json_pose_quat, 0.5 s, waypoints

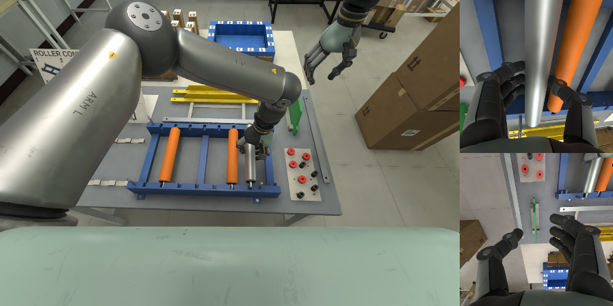R 607 -283 317, 1 0 -100, 0 100 0, 45, tips 0 -32 145, 23 31 146, 0 31 146, -23 31 146. L 464 -79 95, 1 14 -99, 3 99 14, 35, tips 0 27 145, 23 -26 147, 0 -26 146, -23 -26 146. Base. Head 0 60. Camera 123 -3 680, 50 0 -87, 0 -100 0
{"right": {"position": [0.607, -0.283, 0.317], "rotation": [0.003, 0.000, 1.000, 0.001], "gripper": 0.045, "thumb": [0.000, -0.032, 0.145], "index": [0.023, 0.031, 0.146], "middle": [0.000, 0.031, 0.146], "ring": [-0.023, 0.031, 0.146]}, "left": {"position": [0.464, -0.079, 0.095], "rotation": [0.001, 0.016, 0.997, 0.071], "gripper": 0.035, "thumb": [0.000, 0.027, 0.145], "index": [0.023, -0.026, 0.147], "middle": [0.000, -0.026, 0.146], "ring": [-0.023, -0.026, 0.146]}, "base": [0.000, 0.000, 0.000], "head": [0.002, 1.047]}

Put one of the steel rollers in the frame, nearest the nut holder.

{"right": {"rotation": [0.002, 0.000, 1.000, 0.001], "thumb": [0.000, -0.032, 0.144], "index": [0.023, 0.030, 0.146], "middle": [0.000, 0.030, 0.146], "ring": [-0.023, 0.030, 0.146]}, "left": {"position": [0.464, -0.078, 0.094], "rotation": [0.003, 0.016, 0.997, 0.070], "gripper": 0.020, "thumb": [0.000, 0.013, 0.141], "index": [0.023, -0.018, 0.145], "middle": [0.000, -0.018, 0.144], "ring": [-0.023, -0.018, 0.144]}}
